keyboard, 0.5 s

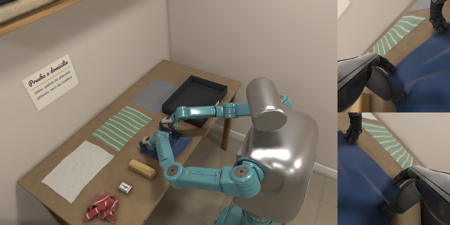R -75 1191 1120, -2 100 2, -84 -3 55, 64, tips 14 7 124, 21 86 126, 4 86 125. L -181 1190 969, -2 100 2, 84 3 -55, 62, tips 15 -8 125, 21 -85 125, 4 -86 125. Base. Camera 2006, -4 68 74, 100 6 0

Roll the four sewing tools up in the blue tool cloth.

R> a3 f1 w2 j1 x22 thumb 0 9 0 index 0 -9 0 middle 0 -5 0 L> a3 f1 w2 x6 thumb 0 -3 0 index 0 4 0 middle 0 1 0
